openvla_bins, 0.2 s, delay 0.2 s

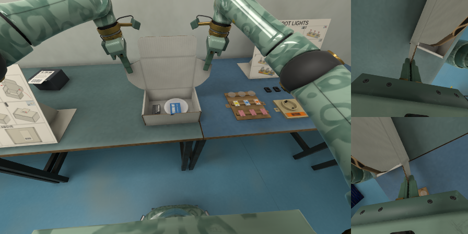R 129 -213 508, -12 60 79, 12 -78 61, 2. L -188 -194 491, 14 58 81, 25 77 -59, 2. Base. Camera 469, 0 -60 -80

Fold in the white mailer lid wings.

126 132 125 130 147 150 0 131 132 125 129 110 105 0 128 128 128
